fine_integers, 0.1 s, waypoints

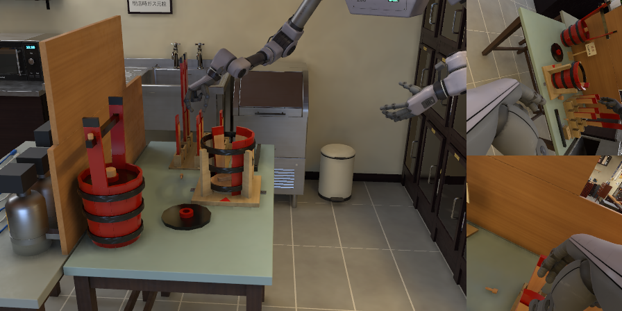R 469 -550 242, 22 14 -97, 54 -84 0, 32, tips 15 23 125, 23 71 125, 5 70 125, -11 40 66, -27 37 59. L 278 163 363, -30 -95 -8, -72 17 67, 96, tips 15 12 123, 26 -105 124, 5 -106 125, -16 -106 122, -40 -102 103. Base. Camera 1922 710 795, -75 -56 -37, -60 80 0
46881,-54954,24249,-29219,-8517,-3885,3232,1489,2320,12451,2259,7055,12544,500,7050,12537,-1133,4021,6561,-2699,3734,5949,27816,16292,36315,14094,-8972,4033,9600,1508,1203,12308,2592,-10548,12442,500,-10625,12529,-1612,-10635,12168,-3973,-10206,10316,0,0,0

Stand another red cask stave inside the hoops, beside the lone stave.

46817,-55073,24108,-29256,-8471,-3838,3216,1501,2356,12439,2249,6997,12548,500,7095,12500,-1157,4053,6472,-2722,3729,5958,27816,16278,36240,14110,-8950,4037,9600,1500,1197,12309,2592,-10542,12444,500,-10619,12530,-1612,-10633,12168,-3972,-10202,10319,-20,-44,5
